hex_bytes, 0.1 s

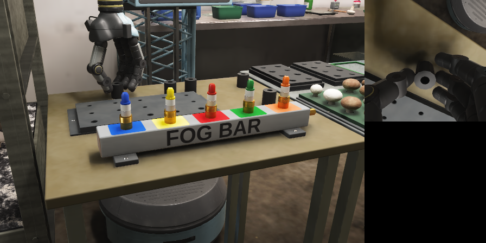R -169 253 856, 1 100 0, 68 0 73, 30, tips 0 -28 176, 30 23 178, 0 25 179, -30 24 178. Camera 293, 0 39 92, 100 0 0

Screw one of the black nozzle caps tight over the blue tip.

800800800800800800E938008667DC8007C97ED8007B97E58007D57ED
